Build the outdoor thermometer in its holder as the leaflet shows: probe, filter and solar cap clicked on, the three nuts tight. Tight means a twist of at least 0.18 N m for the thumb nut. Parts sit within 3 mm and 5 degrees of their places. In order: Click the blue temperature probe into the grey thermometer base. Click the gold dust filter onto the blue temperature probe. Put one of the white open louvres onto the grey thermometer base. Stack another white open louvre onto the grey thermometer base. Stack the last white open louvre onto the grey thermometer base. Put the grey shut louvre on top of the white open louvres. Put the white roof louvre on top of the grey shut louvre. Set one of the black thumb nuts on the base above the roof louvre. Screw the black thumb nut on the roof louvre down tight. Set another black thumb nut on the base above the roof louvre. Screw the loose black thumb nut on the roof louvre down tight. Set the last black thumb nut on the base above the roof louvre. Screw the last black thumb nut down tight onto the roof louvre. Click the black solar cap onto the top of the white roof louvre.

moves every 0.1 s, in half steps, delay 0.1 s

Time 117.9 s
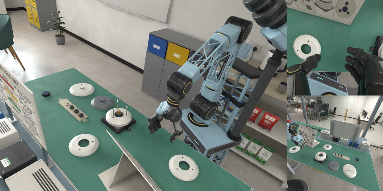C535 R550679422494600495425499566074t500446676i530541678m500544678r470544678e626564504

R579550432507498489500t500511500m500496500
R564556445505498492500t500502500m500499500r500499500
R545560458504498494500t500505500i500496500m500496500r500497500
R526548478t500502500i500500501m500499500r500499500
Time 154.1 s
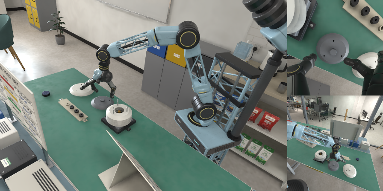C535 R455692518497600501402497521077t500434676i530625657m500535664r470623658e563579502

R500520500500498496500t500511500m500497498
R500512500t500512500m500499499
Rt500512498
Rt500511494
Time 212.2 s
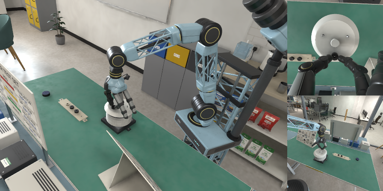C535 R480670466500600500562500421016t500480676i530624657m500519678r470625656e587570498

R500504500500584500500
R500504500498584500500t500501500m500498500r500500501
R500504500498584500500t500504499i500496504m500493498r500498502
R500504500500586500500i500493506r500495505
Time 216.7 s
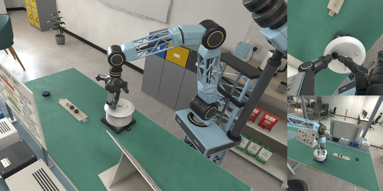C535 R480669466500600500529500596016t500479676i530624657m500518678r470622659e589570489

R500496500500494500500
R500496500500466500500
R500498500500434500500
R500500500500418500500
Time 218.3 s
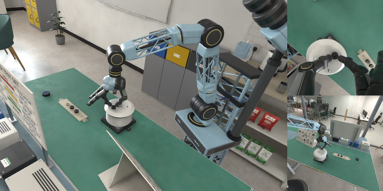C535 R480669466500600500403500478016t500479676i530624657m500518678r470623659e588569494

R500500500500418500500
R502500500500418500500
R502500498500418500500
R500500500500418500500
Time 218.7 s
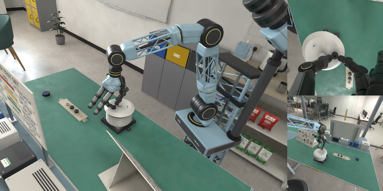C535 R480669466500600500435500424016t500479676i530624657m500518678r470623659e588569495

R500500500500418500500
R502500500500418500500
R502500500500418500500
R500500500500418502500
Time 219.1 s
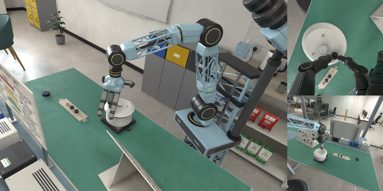C535 R480669466500600500493500400016t500479676i530624657m500518678r470623659e588569496

R500500500500418502500
R502498500502418500500
R500500502502418500500
R500500502500418500500
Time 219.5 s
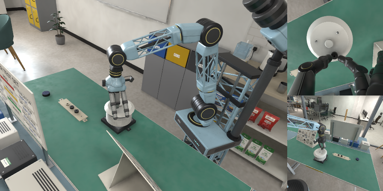C535 R480669466500600500553500415016t500479676i530624657m500518678r470623659e588569497

R502500500500418500500
R502500500500418500500
R500500500500418500500
R500500502500420500500
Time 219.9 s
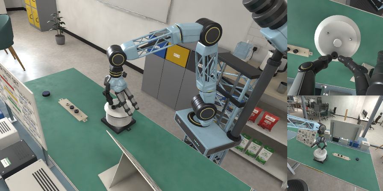C535 R480669466500600500593500463016t500479676i530624657m500518678r470623659e587569499

R500506502500446500500
R500512500
R500512498500524500500
R500504498500562500500
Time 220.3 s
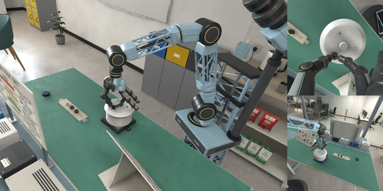C535 R480670466500600500600500492016t500479676i530624657m500518678r470623659e587570499

R500502500500580500500
R500504502500584500500
R500502500500586500500
R500502500500586498500
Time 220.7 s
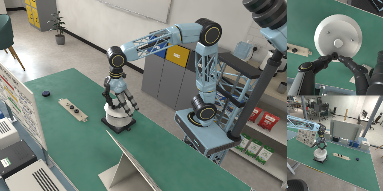C535 R480670466500600500579500438016t500479676i530624657m500519678r470623659e587569498

R500504500500584498500
R500504502500584500500
R500502500498584500500
R500502500498584500500
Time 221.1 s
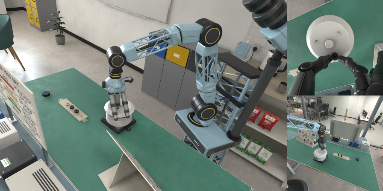C535 R480670466500600500527500404016t500479676i530624657m500519678r470623659e587569496

R500504500500584498500
R500504500500584498500
R500504500500584500500t500500501
R502502500500584500500
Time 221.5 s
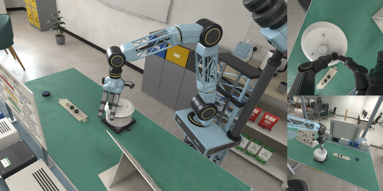C535 R480670466500600500465500406016t500479676i530624657m500519678r470623659e587570495

R500502500498584500500
R500504500498584500500m500499500
R500504500500584500500
R500504500500584500500
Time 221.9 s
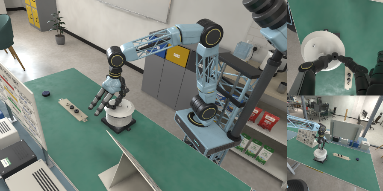C535 R480670466500600500416500445016t500480676i530624657m500519678r470623659e588570494

R500504500498584500500t500499500
R500504500498584500500m500498500
R500504500500584500500
R500504500500584500500
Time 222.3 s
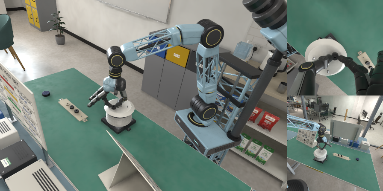C535 R480670466500600500400500505016t500480676i530624657m500519678r470623659e588570492

R500504500500584500500
R500504500500584500500
R500504500500584500500
R502504500498584500500
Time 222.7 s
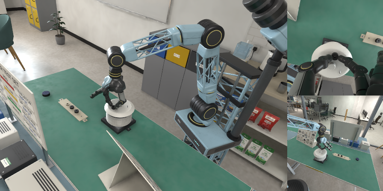C535 R480670466500600500422500563016t500479676i530624657m500519678r470623659e588570491

R502504500498584500500
R500504500500584500500m500498499
R500504500500584498500
R500504500500584500500
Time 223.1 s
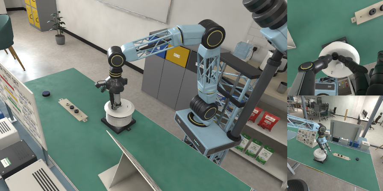C535 R480671466500600500474500597016t500479676i530624657m500519678r470623659e589570490

R500504500500584500500
R500502500500584500500
R500504500500584500500m500498500
R500502500500584500500
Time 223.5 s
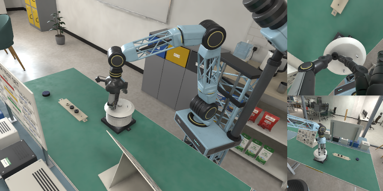C535 R480671466500600500536500593016t500479676i530624657m500518678r470623659e590570489

R500502500500582500500
R500502500500556498500
R500502500t500501500
R498502500500504500500
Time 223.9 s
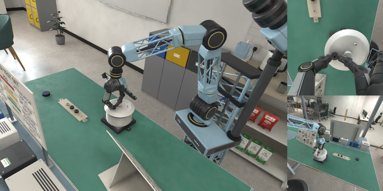C535 R481671466500600500575500566016t500478676i530624657m500518678r470623659e590570488

Rm500499500
Rt500502500
R500496502
R500490502500498500500
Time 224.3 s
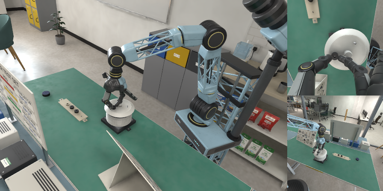C535 R480670466500600500576500566016t500479676i530624657m500518678r470623659e590570488

R500490502500472500500m500499499
R498496500500438500500m500501500
R498500500502422500500t500500499
R500500500500418500500
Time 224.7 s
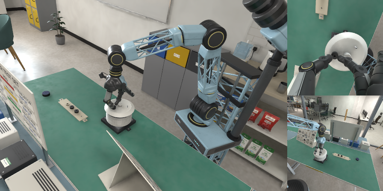C535 R480669466500600500545500589014t500480676i530624657m500518678r470623659e590570489

R500500500500418500500t500499500
R500500500500418500500
R500500500500418500500
R500498500500418500500
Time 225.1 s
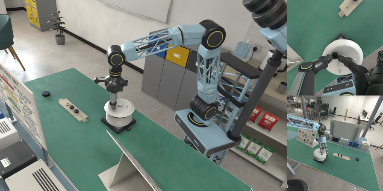C535 R480669466500600500484500599015t500479676i530624657m500518678r470623659e589570490

R498498500500418502500
R500500498500418500500
R500500500500418500500
R498500500500418500500
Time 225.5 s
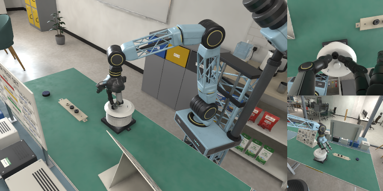C535 R480669466500600500429500570016t500479676i530624657m500518678r470623659e589570491

R500500500500418500500
R500500500500420500500
R500500500500420500500
R500500500500418500500
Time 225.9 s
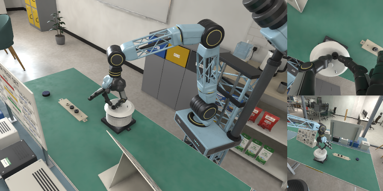C535 R480669466500600500401500515016t500479676i530624657m500518678r470623659e588570492

R500500498500418500500
R500500500500418500500
R502500500500418500500
R502500500500418500500
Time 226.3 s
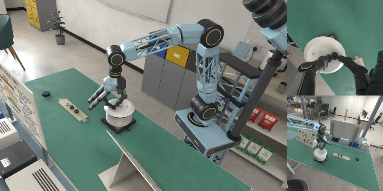C535 R480669466500600500411500454016t500479676i530624657m500518678r470623659e588569494

R500498498500418500500
R500500500500418500500
R500500500500418500500
R500500500500418502500
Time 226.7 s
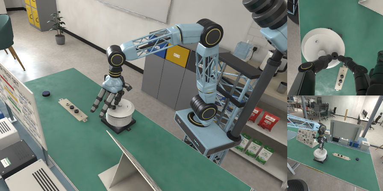C535 R480669466500600500456500410016t500479676i530624657m500518678r470623659e588569495

R502500500500418500500
R502500500500420500500
R500500500500420500500
R500500500500418500500
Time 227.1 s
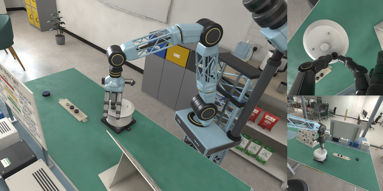C535 R480669466500600500517500401016t500479676i530624657m500518678r470623659e588569496

R500500502502418502500
R502500502502418502500
R502498500500418500500
R500500500500418500500
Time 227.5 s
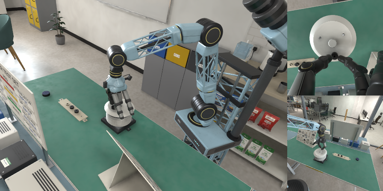C535 R480669466500600500572500431016t500479676i530624657m500518678r470623659e588569497

R500500502500418500500
R500500500500418500500
R500500500500422500500
R500506500500446500500
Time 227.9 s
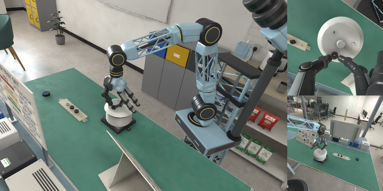C535 R480669466500600500599500485016t500479676i530624657m500518678r470623659e587569499

R500512502500482500500
R500512500500526500500
R500504498500562500500
R500504500500580500500
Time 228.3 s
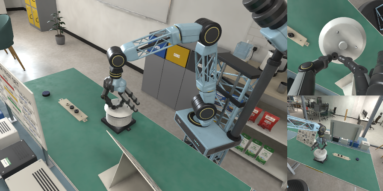C535 R480671466500600500596500473016t500479676i530624657m500518678r470623659e587569498

R500504502500584500500
R500504502500586498500
R500504500500586498500
R500504500500584498500
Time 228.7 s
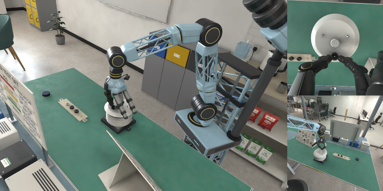C535 R480671466500600500561500421016t500480676i530624657m500519678r470623659e587570497

R502504500500584500500
R500504500500584500500
R502504500498584500500
R500504500498584498500
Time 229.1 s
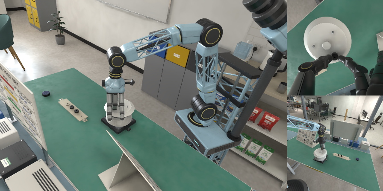C535 R480671466499600500503500400016t500480676i530624657m500519678r470623659e588569496

R500504500498584498500t500499501
R500504500500584500500
R502504500500584500500
R500504498500584498500m500498499
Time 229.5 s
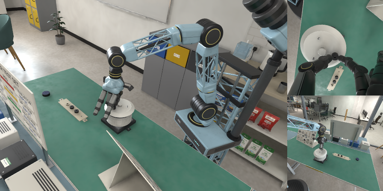C535 R480671466500600500444500417017t500479676i530624657m500519678r470623659e588570494

R500504500498584498500
R500504500498584500500
R500504500500584500500t500499500
R500504500500584500500
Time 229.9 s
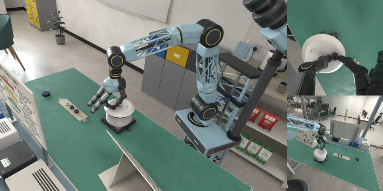C535 R480671466500600500406500466017t500479676i530624657m500519678r470623659e588570493

R500504500500584500500
R502504500500584500500
R500504500500584500500
R500504500500584500500
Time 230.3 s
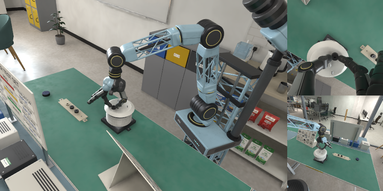C535 R480671466500600500404500528017t500479676i530624657m500519678r470623659e588570492

R500504500500584500500m500497499
R502504500498584500500
R502504500498584500500t500500501m500497500
R502504500500584500500
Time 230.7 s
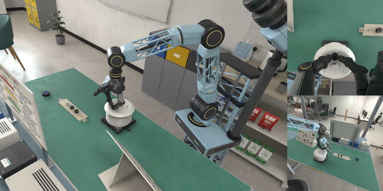C535 R480671466500600499439500579017t500478676i530624657m500519678r470623659e589570491

R502504500500584500500t500501500
R502504500500584500500
R502506500500584498500
R500506500500584498500m500497499
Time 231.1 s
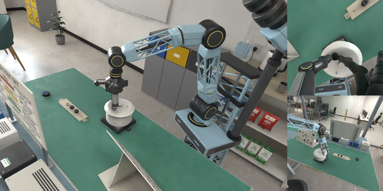C535 R480671466500600500498500600017t500478676i530624657m500519678r470623659e589570489

R502506500500584498500
R502506500500584500500t500502500
R502506498500584500500
R502506500500582498500
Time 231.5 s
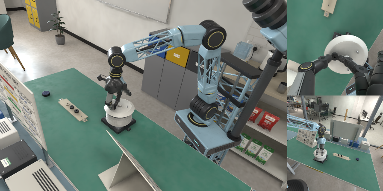C535 R480671466499600499557501582017t500478676i530624657m500519678r470623659e590570488

R500506500500556498500
hold
R500506500502506500500t500503499
hold
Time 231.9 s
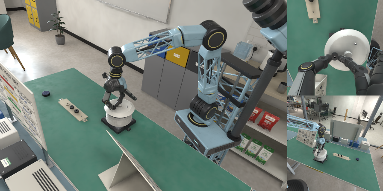C535 R480671466499600500575501566017t500478676i530624657m500519678r470623659e590570487

hold
R502502500500500498500t500502499m500498499
R502498500t500498499m500502499
R500494500t500493499m500507499
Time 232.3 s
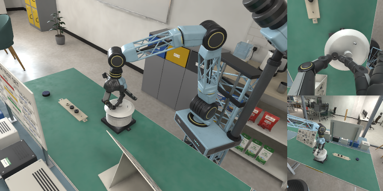C535 R480671466500600500575500566018t500478676i530624657m500519678r470623659e590570487

R500492500500496500500t500492499m500509499
R500494502500466500500t500493500m500507501
R500498502500434500500t500497501m500503501
R498500500500420500500
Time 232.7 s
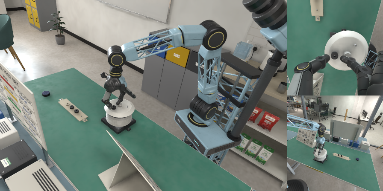C535 R480670466500600500556500583033t500471675i530624657m500527678r470623659e590570488

R498500500500420500500
R500500500500420500500
R500500502500418500500
R500500500500418500500
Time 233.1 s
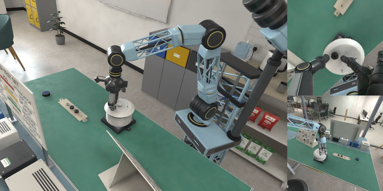C535 R480670466500600500497500600033t500471676i530624657m500527678r470623659e589570489

R498500500500420500500
R500500498500420502500
R500500500500418502500
R500498500500418500500
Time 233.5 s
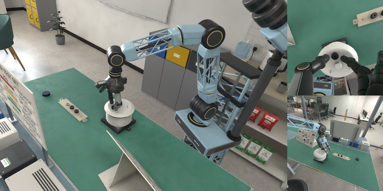C535 R480670466500600500439500579033t500471676i530624657m500527678r470623659e589570491

R498500500500420500500
R498500498500420500500
R500500498500420500500
R500500500500418500500
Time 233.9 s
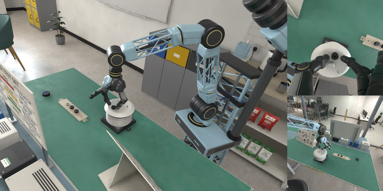C535 R480670466500600500404500529033t500471676i530624657m500527678r470623659e588570492

R500500500500418500500
R500502500500430500500
R500508500500460500500
R500512500
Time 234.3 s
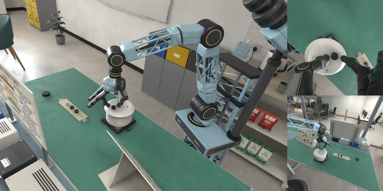C535 R480670466500600500402500480033t500471676i530624657m500527678r470623659e588570493

R500516500
R500514500
R500508500
hold
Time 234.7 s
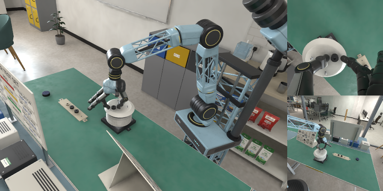C535 R480673466500600500402500480033t500471676i530624657m500527678r470623659e587570493

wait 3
Rt500503500m500498500r500502498
Rt500507500m500494500
Rt500510500m500491500
R500500500500502500500t500507500m500489500
R498500500500516500500t500501500m500495500
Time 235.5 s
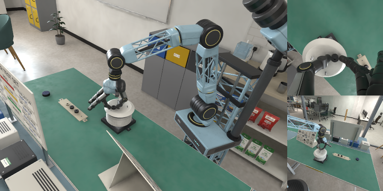C535 R480673466500600500402500481021t500476677i530624657m500520679r470622659e587570493

R498502500500530502500t500506498m500494498r500502498
R500502500500536502500t500516494i500494505m500481491r500499501
R500502500500536500500t500525489i500493506m500469483r500495504
R498500500500536500500t500526488i500492506m500465481r500492506
